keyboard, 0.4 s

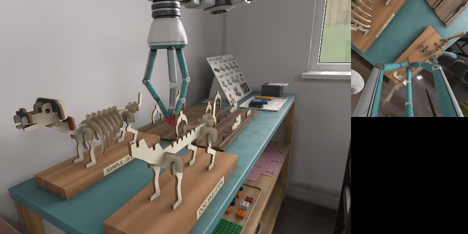R -19 149 529, -1 100 0, 95 1 -31, 5, tips 0 -9 199, 5 6 200, -10 2 198. Base. Camera 342, -1 29 96, 100 5 0

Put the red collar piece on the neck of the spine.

> a20 r13 s85 q11 x1
